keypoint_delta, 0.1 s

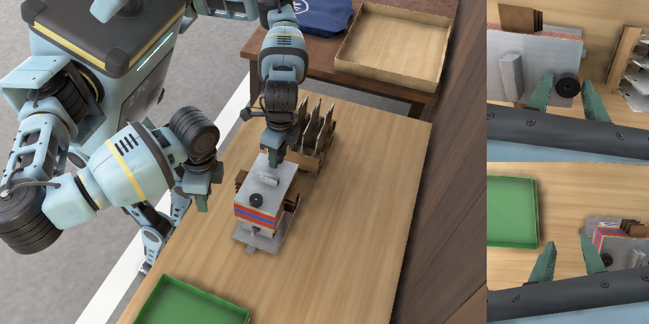R -100 733 515, -1 100 0, 13 0 99, 36. L 73 817 702, 1 100 -1, 50 1 86, 41. Base. Camera 1005, -2 77 64, 100 2 0

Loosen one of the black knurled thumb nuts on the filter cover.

R500500500 L501500499519500482477500522 B500500500
